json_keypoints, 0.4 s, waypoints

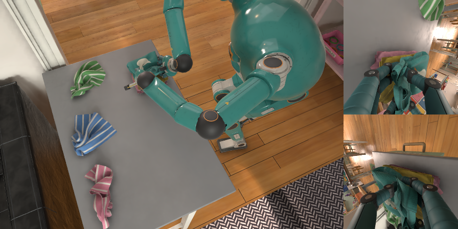R 485 -11 768, 33 -57 -75, -25 71 -65, 2, tips 0 -11 145, 12 8 147, -12 8 147. L 579 43 766, 12 -64 -76, 27 -72 64, 1, tips 0 11 145, 12 -8 147, -12 -7 146. Base. Camera 548 790 1740, -8 -49 -87, -99 12 2
{"right": {"points": [445.4, 57.0, 858.5, 487.8, -19.1, 775.2, 482.3, -3.7, 761.1], "thumb": [0.0, -10.5, 145.0], "index": [11.5, 8.0, 146.7], "middle": [-11.5, 8.4, 146.9]}, "left": {"points": [565.3, 119.1, 857.5, 582.1, 35.1, 772.8, 576.3, 50.3, 759.2], "thumb": [0.0, 10.6, 145.3], "index": [11.5, -8.1, 147.1], "middle": [-11.5, -7.4, 146.4]}, "base": [0.0, 0.0, 0.000]}

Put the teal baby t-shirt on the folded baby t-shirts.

{"right": {"points": [448.3, 50.7, 862.2, 495.8, -38.0, 790.9, 480.8, 2.4, 753.5], "thumb": [0.0, -28.1, 145.5], "index": [11.5, 26.2, 146.2], "middle": [-11.5, 26.1, 146.6]}, "left": {"points": [568.0, 112.5, 861.5, 590.4, 15.8, 788.3, 574.4, 56.6, 751.7], "thumb": [0.0, 28.2, 145.7], "index": [11.5, -27.4, 146.5], "middle": [-11.5, -26.1, 146.9]}, "base": [-0.6, 0.2, 0.000]}
